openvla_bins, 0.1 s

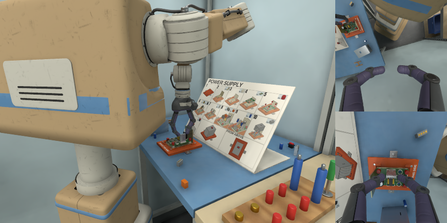R 62 84 728, 3 96 27, -89 14 -43, 27, tips 0 -22 146, 0 22 147. L -282 -229 742, 2 96 27, -98 8 -20, 25, tips 0 21 130, 0 -20 130. Base. Camera 350, -3 -96 -27

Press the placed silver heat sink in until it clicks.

127 125 128 128 128 128 45 128 133 128 128 122 128 128 128 128 128 128 128 49 128 128 128 128 128 128 128 128 128
